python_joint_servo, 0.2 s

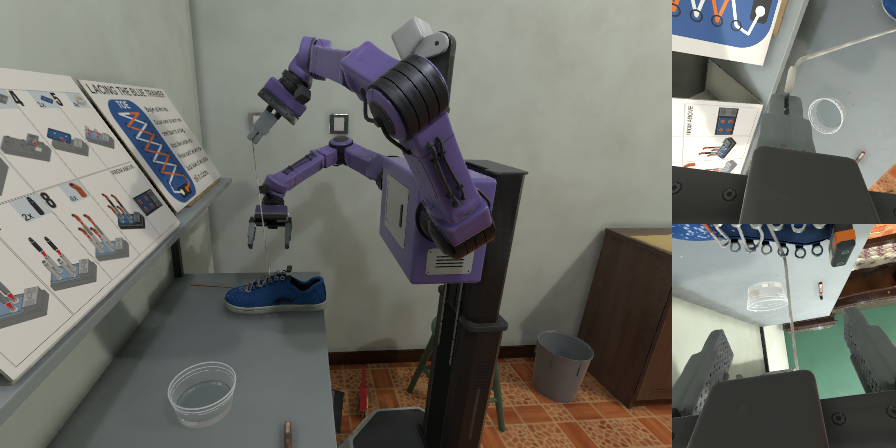R joints 119 63 51 115 -21 -46 122, 464 -114 187, 6 79 -61, -100 7 0, 94. L joints 147 26 81 97 -41 -107 22, 472 45 501, 64 3 -77, -76 -13 -63, 2. Torso joints 738. Base. Camera 379 862 567, -11 -94 -31, -99 10 2
right.servo_j([2.073, 1.096, 0.887, 2.016, -0.369, -0.804, 2.136])
right.gripper.move(0.094)
left.servo_j([2.558, 0.446, 1.421, 1.698, -0.721, -1.872, 0.379])
left.gripper.move(0.002)
torso.move(0.738)
base.move(0.000, 0.000, 0.000)

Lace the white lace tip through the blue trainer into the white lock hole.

right.servo_j([2.074, 1.093, 0.886, 2.014, -0.371, -0.804, 2.137])
left.servo_j([2.604, 0.413, 1.437, 1.593, -0.694, -1.936, 0.339])
left.gripper.move(0.000)
